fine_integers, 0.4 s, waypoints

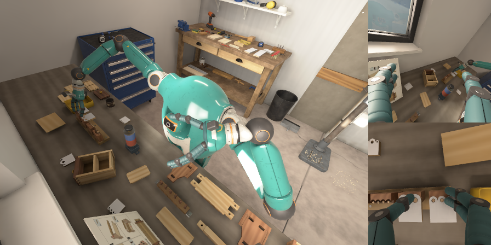R 400 -570 936, 34 9 -94, 0 -100 -10, 60, tips 0 -39 145, 12 38 146, -12 37 146. L 351 185 1293, 61 -74 -29, -66 -68 33, 126, tips 0 75 145, 12 -74 147, -12 -74 147. Base. Camera 593 401 1673, -57 -44 -69, -67 73 9
39951,-57020,93633,-30007,289,-5250,5955,0,-3916,14523,1151,3785,14614,-1152,3713,14556,35112,18517,129321,20133,-5463,12682,12610,0,7515,14544,1151,-7409,14653,-1152,-7409,14653,0,0,0

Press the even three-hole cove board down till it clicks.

39872,-56922,91464,-29927,349,-5113,6098,0,-3852,14524,1152,3755,14618,-1151,3952,14747,35184,18481,129285,20141,-5459,12673,12610,0,7516,14544,1152,-7410,14652,-1152,-7410,14652,-19,12,-1
